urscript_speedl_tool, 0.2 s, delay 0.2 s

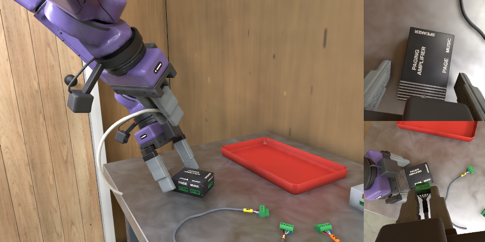R -26 108 464, 41 77 49, 78 -1 -63, 19. L -14 264 560, 43 87 -24, -49 0 -87, 94. Camera 290, -1 25 97, 100 4 0

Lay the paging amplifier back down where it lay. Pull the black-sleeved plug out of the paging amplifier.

speedl(in_tool([0.000, 0.001, 0.000, 0.06, 0.00, -0.07]), a=5) # right
rq_move(255) # right
speedl(in_tool([0.075, 0.000, -0.120, -0.20, -0.05, 0.43]), a=5) # left
rq_move(1) # left
